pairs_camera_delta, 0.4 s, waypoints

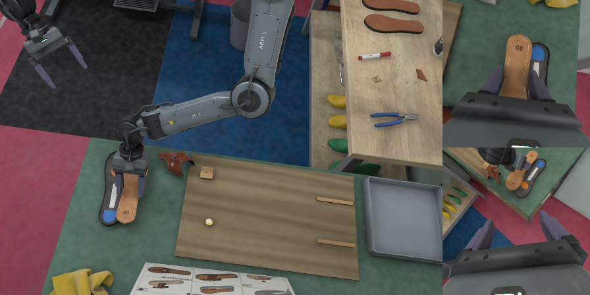R -441 -210 1035, 39 75 54, -74 60 -30, 94. L -278 132 1105, -14 89 44, -99 -14 -3, 55. Base. Camera 1119, 8 -45 -89

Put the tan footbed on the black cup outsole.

R: position x=+0 y=+0 z=+0 | L: position x=-6 y=+0 z=+0 rotation rx=+0.5 ry=+0.2 rz=+0.0 grip=-10 | base forward=+0 left=+0 turn_left=+0.0
